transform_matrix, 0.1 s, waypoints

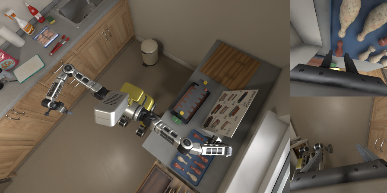R 308 -458 178, 0 0 -100, 0 -100 0, 110. L -32 663 70, -11 -52 -85, 98 -20 0, 37. Base. Camera 174 359 1281, -24 -23 -94, -48 87 -9
right matrix: 1.000 0.000 0.001 0.308 0.000 -1.000 -0.001 -0.458 0.001 0.001 -1.000 0.178; gripper: 0.110
left matrix: 0.170 0.980 -0.106 -0.032 0.832 -0.201 -0.517 0.663 -0.528 -0.001 -0.849 0.070; gripper: 0.037
base: 0.000 0.000 0.000

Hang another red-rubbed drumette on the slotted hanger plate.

right matrix: 1.000 0.000 0.001 0.308 0.000 -1.000 -0.001 -0.458 0.001 0.001 -1.000 0.179
left matrix: 0.151 0.982 -0.111 -0.033 0.839 -0.187 -0.512 0.664 -0.523 -0.016 -0.852 0.041
base: -0.001 0.000 0.000
